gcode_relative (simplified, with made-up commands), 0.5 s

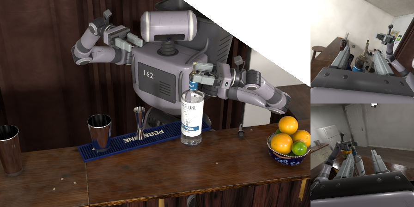R 416 114 370, 10 99 -8, 100 -10 -1, 47. L 363 361 313, 62 -77 17, -78 -60 14, 64. Camera 1550 1139 1061, -66 -54 -53, -63 78 -1

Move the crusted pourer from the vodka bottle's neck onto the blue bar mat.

T2 G91 G1 X5.1 Y-15.1 Z-46.9 A22.7 B9.9 C3.7 S58.8
